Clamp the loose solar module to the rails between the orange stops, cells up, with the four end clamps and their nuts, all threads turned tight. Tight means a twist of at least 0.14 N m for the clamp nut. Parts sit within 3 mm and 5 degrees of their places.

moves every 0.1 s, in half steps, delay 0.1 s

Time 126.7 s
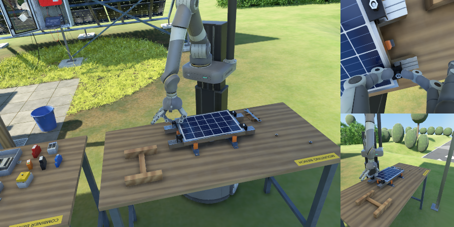C531 R489697553500600500402500518016t500479658i530625657m500519660r470624657e518539584

R505500521
R509500531
R517500531m500497499
R516500525m500495499
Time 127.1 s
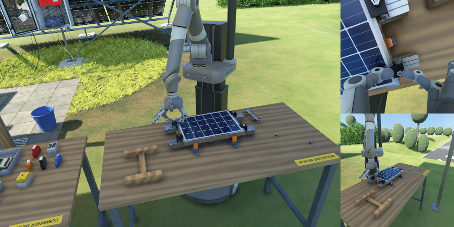C531 R490697556500600500402500517020t500479658i530625657m500522661r470624657e519537586

R486502518m500494498
R456500512
R465500498m500499500
R490500482m500501501
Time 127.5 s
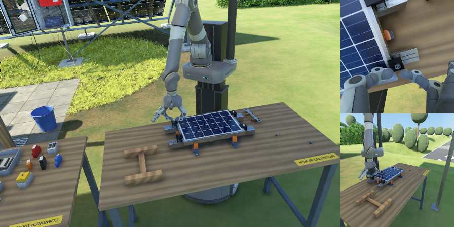C531 R486697560500600500402500518014t500479658i530625657m500517660r470624657e515537587

R501500469
R492500459498500500500m500501500
R481500463t500502499
R480500478t500503498
